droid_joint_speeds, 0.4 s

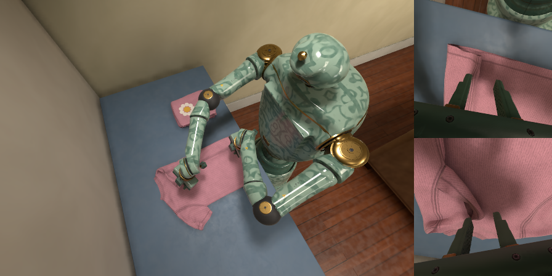R joints 91 -5 -98 52 96 -86 64, 621 32 58, 28 -3 -96, -37 92 -14, 35. L joints 85 14 -102 122 87 -85 138, 313 -38 48, 2 -26 -97, -3 97 -26, 38. Torso joints 272. Base. Camera 584 297 971, -16 -43 -89, -92 39 -2

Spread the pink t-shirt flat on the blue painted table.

[0.24, 0.20, -0.01, 0.43, 0.31, -0.19, 0.42, 0.68, 0.34, 0.26, 0.09, 0.12, 0.49, -0.11, -0.12, 0.66, 0.000, 0.000, 0.000, 0.000]
